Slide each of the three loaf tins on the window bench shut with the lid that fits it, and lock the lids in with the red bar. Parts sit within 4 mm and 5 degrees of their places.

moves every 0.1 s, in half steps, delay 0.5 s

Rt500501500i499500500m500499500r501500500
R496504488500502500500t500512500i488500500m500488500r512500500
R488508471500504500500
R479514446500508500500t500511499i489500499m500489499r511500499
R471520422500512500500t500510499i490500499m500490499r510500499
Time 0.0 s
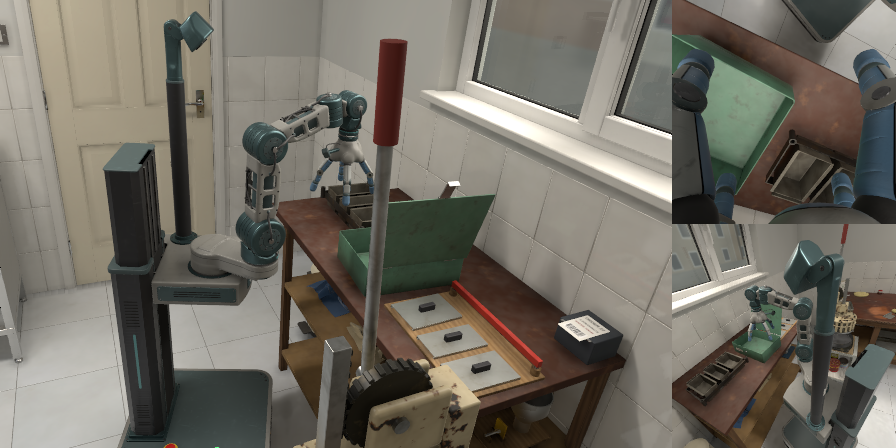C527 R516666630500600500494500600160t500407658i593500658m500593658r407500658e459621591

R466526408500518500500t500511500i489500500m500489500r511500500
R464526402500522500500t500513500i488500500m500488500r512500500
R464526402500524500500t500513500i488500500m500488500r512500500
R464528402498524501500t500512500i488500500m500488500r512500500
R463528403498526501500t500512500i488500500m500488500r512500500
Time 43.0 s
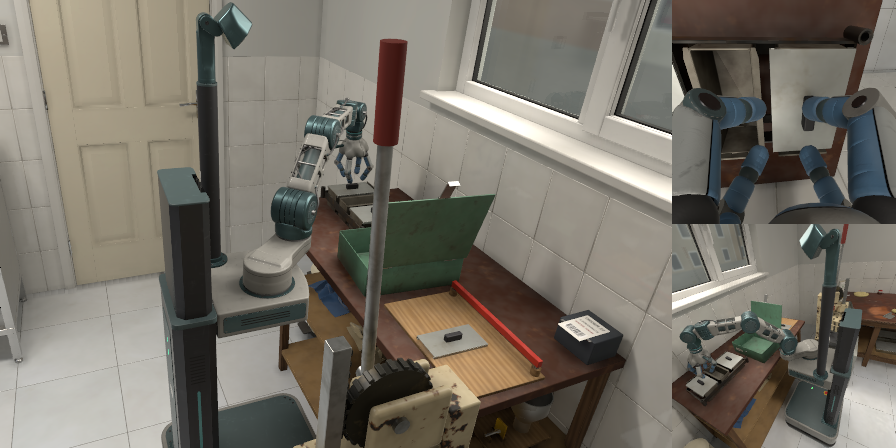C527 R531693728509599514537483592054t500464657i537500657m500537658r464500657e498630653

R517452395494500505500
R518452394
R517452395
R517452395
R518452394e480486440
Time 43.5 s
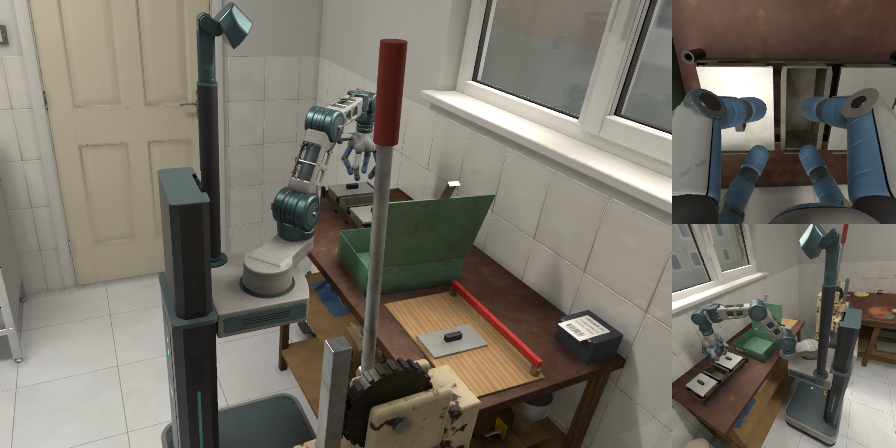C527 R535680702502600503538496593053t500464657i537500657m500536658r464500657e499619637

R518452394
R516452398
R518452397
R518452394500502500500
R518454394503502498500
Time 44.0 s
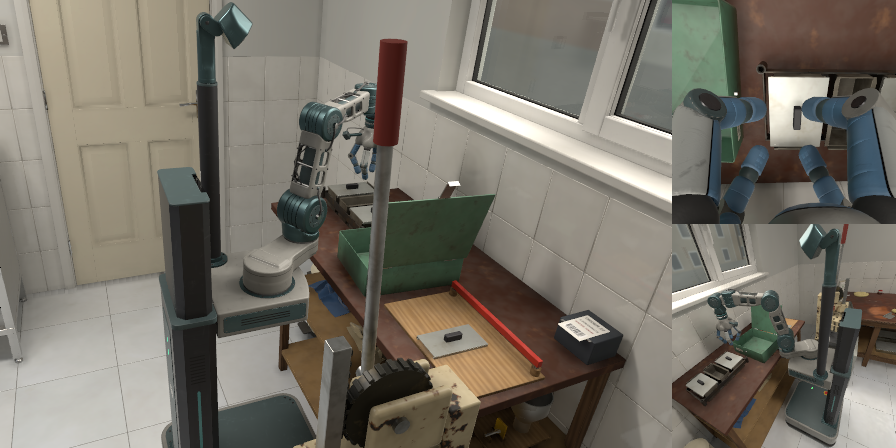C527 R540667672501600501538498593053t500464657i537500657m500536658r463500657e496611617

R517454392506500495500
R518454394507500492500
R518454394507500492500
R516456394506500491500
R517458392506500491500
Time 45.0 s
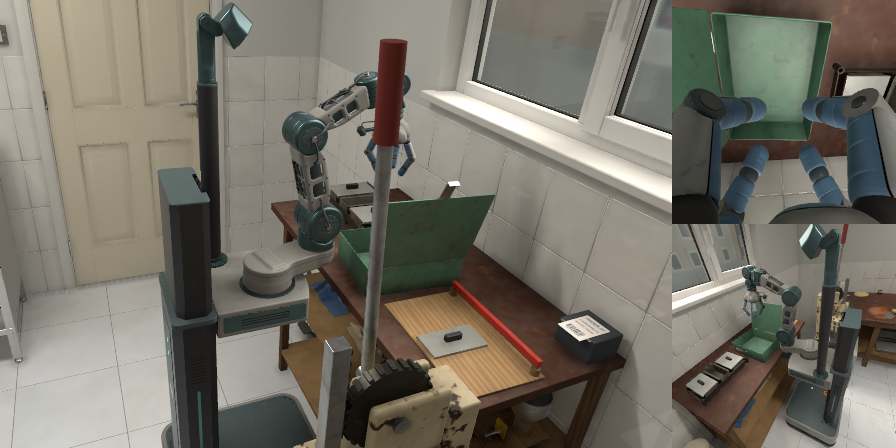C527 R549643619508599510537488592053t500464657i537500657m500536658r463500657e485611587

R519470391496502491500
R521478387492502493500
R522488386491502494500
R522502389490502497500
R524518392488502501500
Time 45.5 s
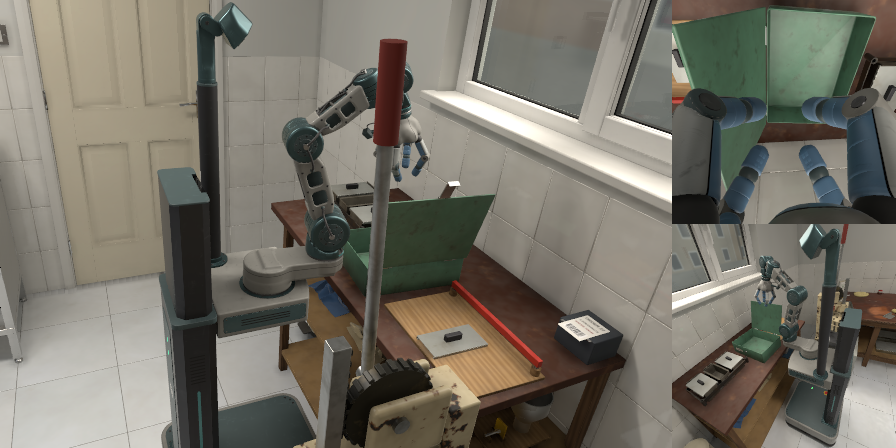C527 R554633591519597513536481591053t500464657i537500657m500536658r463500657e484612578

R525540399490502507500
R525560409491502514500
R526576421493502520500
R531588435494500525500
R538596447495500524500
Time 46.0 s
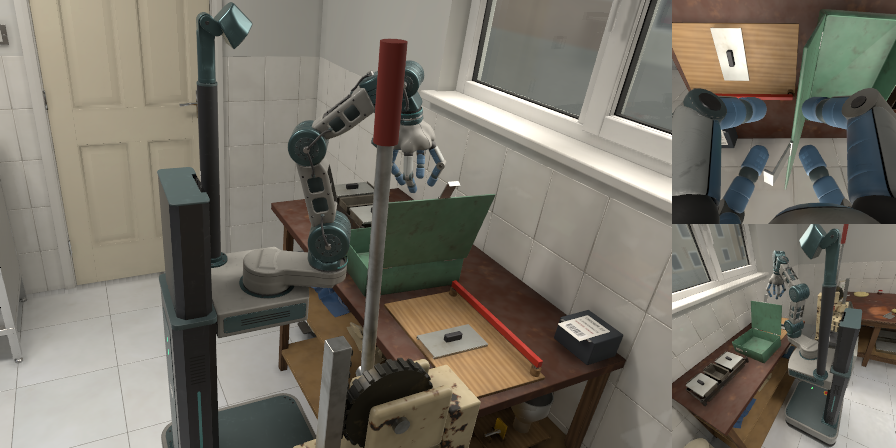C527 R559629562524597507536484592053t500464657i537500657m500536658r463500657e489612570

R541600457497500520500
R542602466500502513500
R545602474
R547604483
R549604489
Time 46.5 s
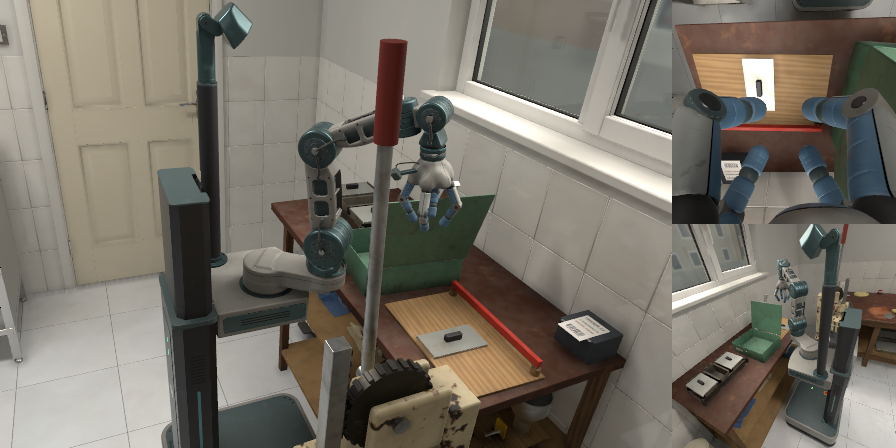C527 R565645543510599501538495592053t500464657i537500657m500536658r463500657e496610563

R548602491
R550602493
R549604496
R548602497
R538592497
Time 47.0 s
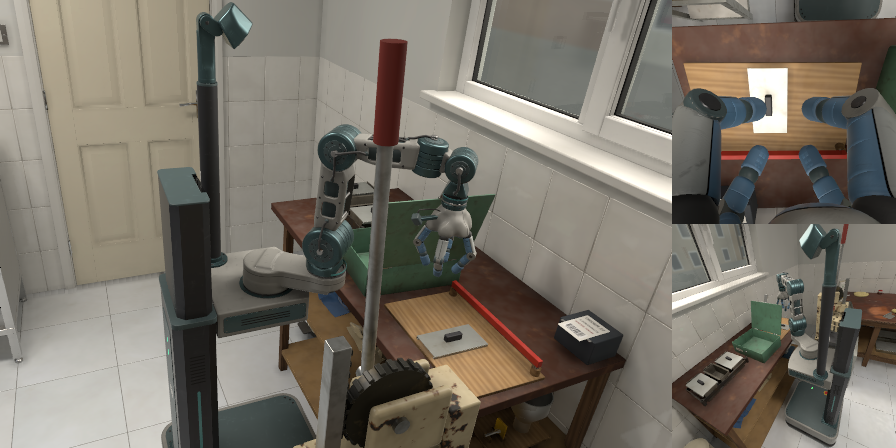C527 R576671534499600500539500592053t500464657i537500657m500536658r463500657e509609559

R529580498
R519560498
R511544502
R504524502
hold
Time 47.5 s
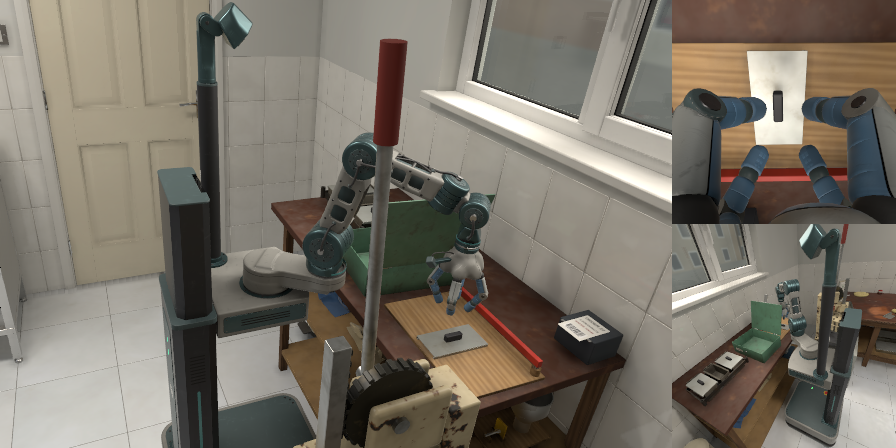C527 R589700532499600501539500592053t500464657i537500657m500536658r463500657e523612554

hold
hold
R500514500t500505500i495500500m500495500r505500500
R500530500
R500544500t500505500i495500500m500495500r505500500
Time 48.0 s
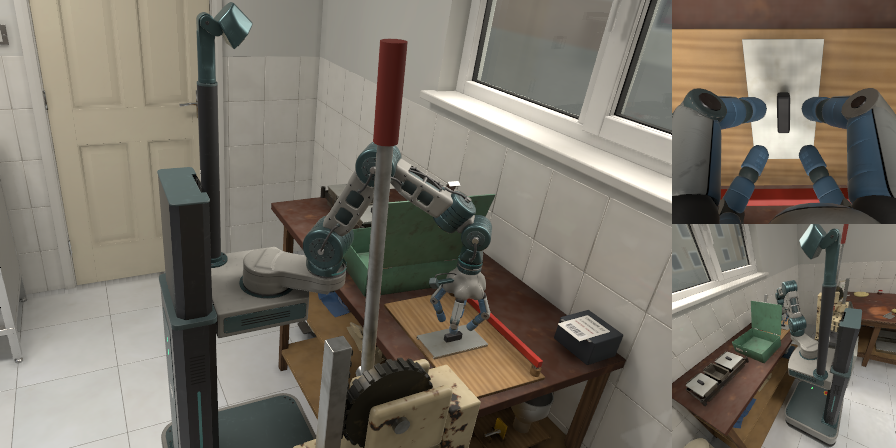C527 R592712532500600501539500592053t500464657i537500657m500536658r463500657e531615552

R500546500t500505500i495500500m500495500r505500500
R500538500t500505500i495500500m500495500r505500500
R500524500t500505500i495500500m500495500r505500500
R500512500t500505500i495500500m500495500r505500500
Rt500505500i495500500m500495500r505500500
Rt500505500i495500500m500495500r505500500
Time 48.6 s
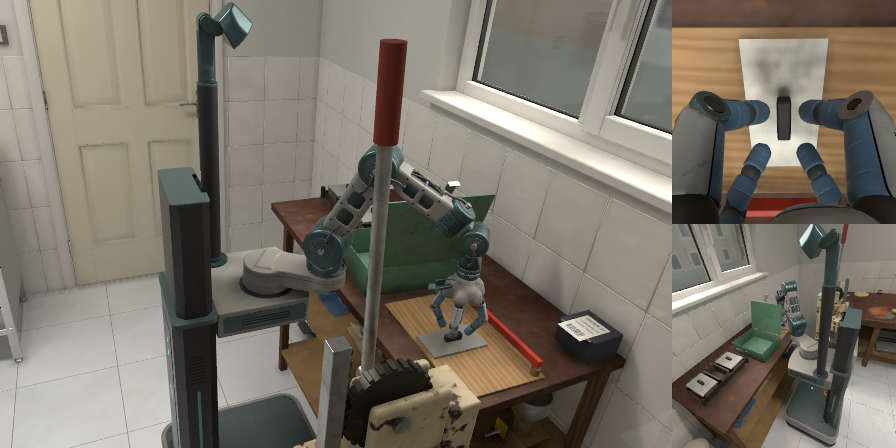C527 R593716532500600501539499592045t500468658i533500657m500532658r467500657e534616551

Rt500505500i495500500m500495500r505500500
Rt500500499i499500500m500500499r505500500
Rt500503498i496500498m500495498r504500498
Rt500508496i488500494m500487494r511500494
Rt500514494i480500490m500479490r518500490
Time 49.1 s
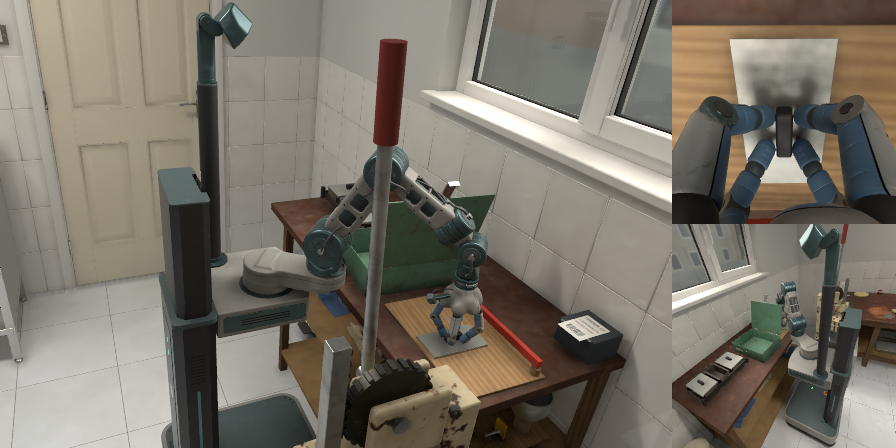C527 R593724532500600501539499592030t500476658i525500657m500525658r475500658e536618550

Rt500514493i478500489m500478489r520500489
Rt500513494
Rr519500490
R498486501
R497464500
R491436502
R480410500
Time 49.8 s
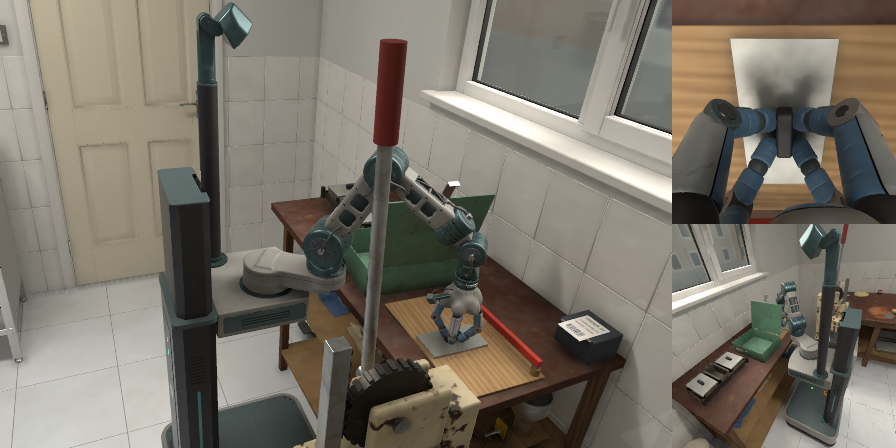C527 R593724532500600500539500592022t500480657i521500657m500521657r480500657e536617550

R468396501
R458392501e435478526
R454394502
R454394502
R454394502
